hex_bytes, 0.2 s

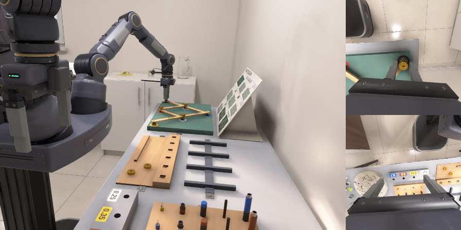R -218 174 414, 0 100 0, 14 0 99, 110. L -26 371 1479, 0 100 0, 27 0 96, 31. Base. Camera 430, 1 31 95, 100 -4 0

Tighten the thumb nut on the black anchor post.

8008008008008008000008018007FC8038002EBB6A800800800
